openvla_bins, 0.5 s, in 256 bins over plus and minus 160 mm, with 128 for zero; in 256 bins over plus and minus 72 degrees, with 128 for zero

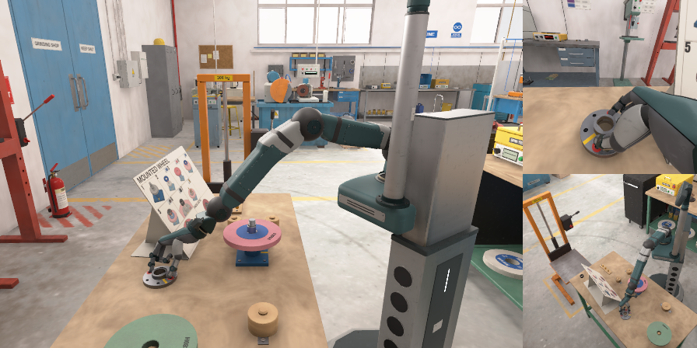R -282 275 932, -25 93 -29, -92 -12 38, 27, tips 16 21 125, 15 81 125, 6 44 74. Base. Camera 572, 0 -95 -31

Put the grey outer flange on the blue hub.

128 125 127 133 125 125 31 129 146 123 130 109 125 128 128 124 128 128 128
